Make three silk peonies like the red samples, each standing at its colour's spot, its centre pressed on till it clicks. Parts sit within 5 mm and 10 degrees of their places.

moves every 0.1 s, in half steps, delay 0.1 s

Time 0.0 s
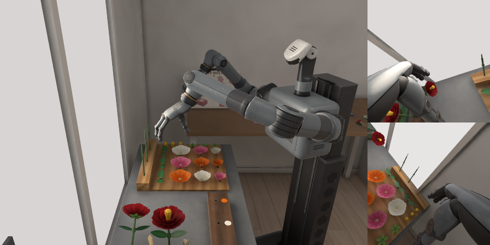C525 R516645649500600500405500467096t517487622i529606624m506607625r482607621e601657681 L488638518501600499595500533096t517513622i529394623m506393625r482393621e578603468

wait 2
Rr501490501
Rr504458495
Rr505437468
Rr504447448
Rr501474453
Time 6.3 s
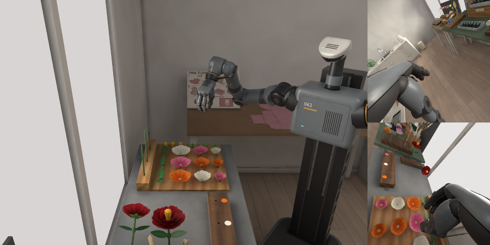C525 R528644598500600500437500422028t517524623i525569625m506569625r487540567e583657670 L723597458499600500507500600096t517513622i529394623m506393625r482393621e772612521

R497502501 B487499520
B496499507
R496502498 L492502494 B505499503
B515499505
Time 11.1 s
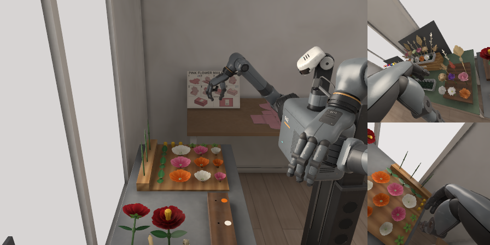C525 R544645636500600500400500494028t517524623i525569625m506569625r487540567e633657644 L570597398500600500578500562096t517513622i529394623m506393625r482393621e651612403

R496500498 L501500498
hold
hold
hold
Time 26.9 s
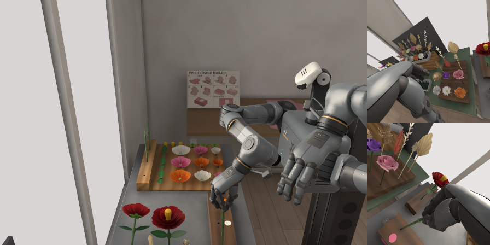C525 R531670447500600500403500474000t517538624i524548624m506553624r487541561e549632545 L568612399500600500580500560096t517513622i529394623m506393625r482393621e649626403

R500504500
hold
hold
hold
R501504498e502496496
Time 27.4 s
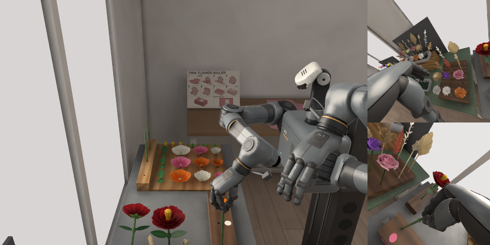C525 R531670447500600500403500474000t517538624i524548624m506553624r487541561e549632545 L568612399500600500580500560096t517513622i529394623m506393625r482393621e649626403

R503512495e503496495
R505520494
R504524495
R502530496
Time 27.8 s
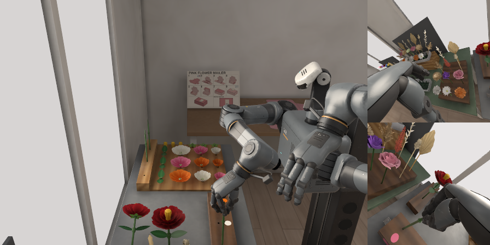C525 R532674446500600500403500474000t517538624i524548624m506553624r487541561e549633544 L568612399500600500580500560096t517513622i529394623m506393625r482393621e649626403

R500530500
R499524502
R499518502t501503499m500499500
R500510500t500500499i500503501m500503500r500500501
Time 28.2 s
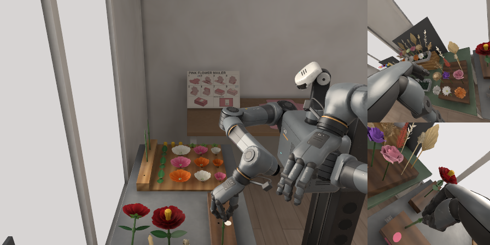C525 R532679446500600500403500474000t517538624i524548624m506553624r487541561e549635544 L568612399500600500580500560096t517513622i529394623m506393625r482393621e649626403

Rt500493500i501508501m500510501r500499504
Rt500488500i502518501m500514500r500499505
Ri502519500m500513500
Ri502516499
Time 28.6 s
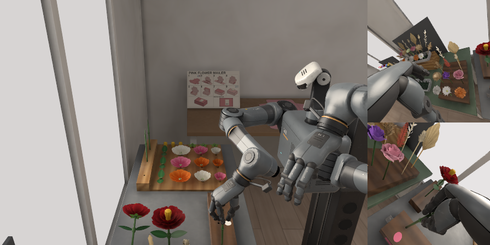C525 R532680446500600500403500474018t517528624i525561626m506566625r487540566e549636544 L568612399500600500580500560096t517513622i529394623m506393625r482393621e649626403

Ri501508499m500503500r500500501
Ri500502500
hold
Ri500499500
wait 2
R500488500
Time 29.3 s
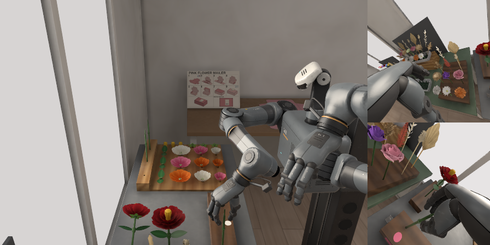C525 R532680446500600500403500474026t516526623i525568625m506569625r487540567e549636544 L568612399500600500580500560096t517513622i529394623m506393625r482393621e649626403

R500472500
R502452501
R500440504t500499500i500501500
R493438514
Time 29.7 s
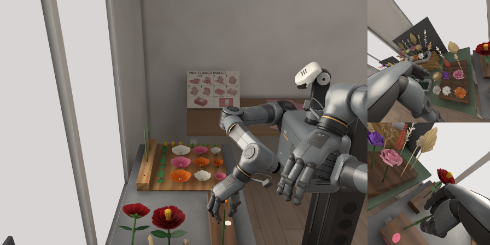C525 R532674446500600500403500474026t516525623i525568625m506569625r487540567e549634544 L568612399500600500580500560096t517513622i529394623m506393625r482393621e649626403

R484442528e494472526
R470460554e484482548
R456478579e475496575
R451492592
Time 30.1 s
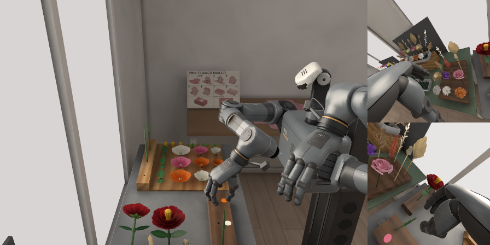C525 R527662454499600500403500474028t516525623i526569625m506569624r487540567e546629554 L568612399500600500580500560096t517513622i529394623m506393625r482393621e649626403

R450498596
R449500593
R449500593
R449500593e499508586
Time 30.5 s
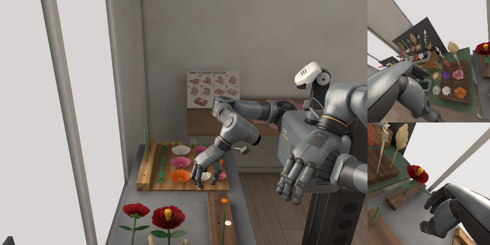C525 R518662472500600500403500474028t516525623i526569625m506569624r487540567e543631569 L568612399500600500580500560096t517513622i529394623m506393625r482393621e649626403

R450500596e505504587
R450500596
R448500595
R448500595
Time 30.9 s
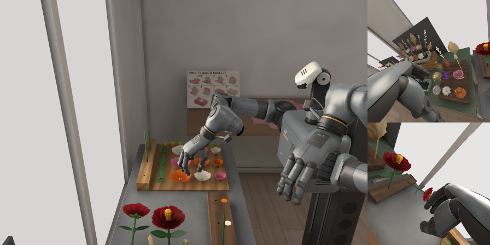C525 R505662495500600500403500474028t516525623i526569625m506569624r487540567e544634592 L568612399500600500580500560096t517513622i529394623m506393625r482393621e649626403

R448498595
R448498595
R450498596e527498560
R451500592502500501500
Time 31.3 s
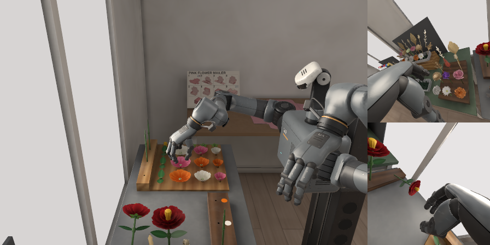C525 R495661512500600500403500474028t516525623i526569625m506569625r487540567e548636603 L568612399500600500580500560096t517513622i529394623m506393625r482393621e649626403

R449500593
R448500595
R450500596
R449500593
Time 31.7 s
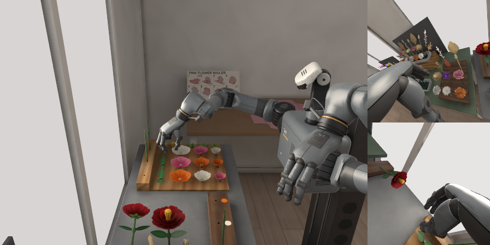C525 R484661533500600501403500474028t516525623i526569625m506569625r487540567e554637615 L568612399500600500580500560096t517513622i529394623m506393625r482393621e649626403

R448500595
R450500594e521496526
R450498594
R449500593
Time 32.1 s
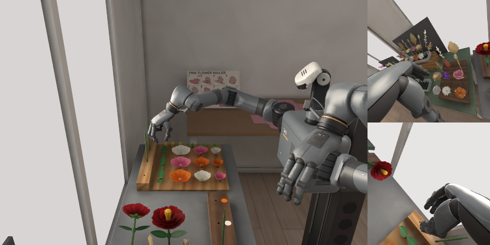C525 R473661553500600501403501474028t516525623i526569625m506569624r487540567e559637621 L568612399500600500580500560096t517513622i529394623m506393625r482393621e649626403

R448500595
R450500591
R452500590
R455500585
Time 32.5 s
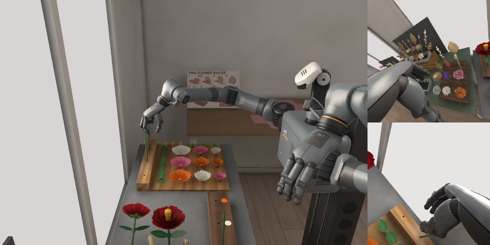C525 R460661575501600500403501474028t516525623i526569625m506569625r487540567e560638623 L568612399500600500580500560096t517513622i529394623m506393625r482393621e649626403

R460500574
R466498561e490490489
R474498550
R483498532502502501500
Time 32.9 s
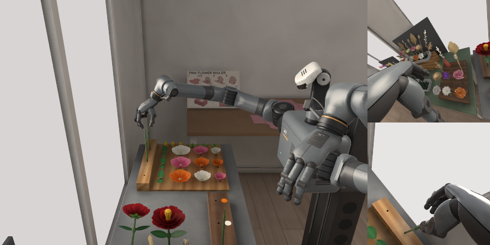C525 R452661591501600500403501474028t516525623i526569625m506569625r487540567e558636621 L568612399500600500580500560096t517513622i529394623m506393625r482393621e649626403

R491502518
R496500509
R498500504500500500500
R500498500
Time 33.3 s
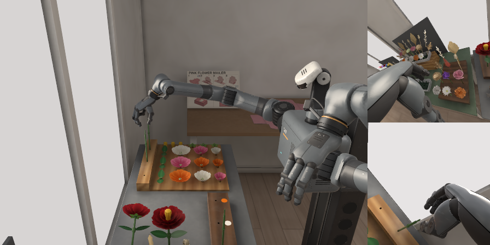C525 R450661594501600501403501475028t516525623i526569625m506569625r487540567e558637620 L568612399500600500580500560096t517513622i529394623m506393625r482393621e649626403

hold
hold
hold
R501512498
R501526498
